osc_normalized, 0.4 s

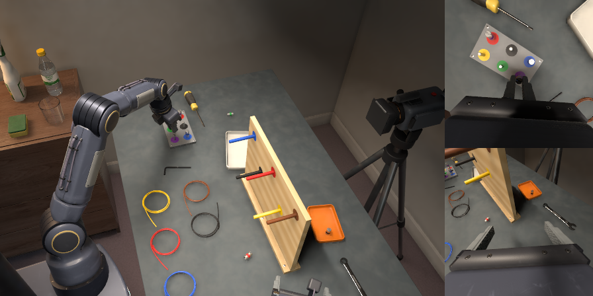R 590 -175 154, 46 64 -62, 81 -58 0, 110. L 471 550 74, 24 10 -97, 40 -92 0, 13. Base. Camera 244 -472 1123, 26 61 -75, 93 -37 2

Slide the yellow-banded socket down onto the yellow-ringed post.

[0.000, 0.000, 0.000, 0.000, 0.000, 0.000, -0.99, 0.025, 0.407, 0.027, -0.002, 0.003, 0.000, 1.00, 0.000, 0.000, 0.000]
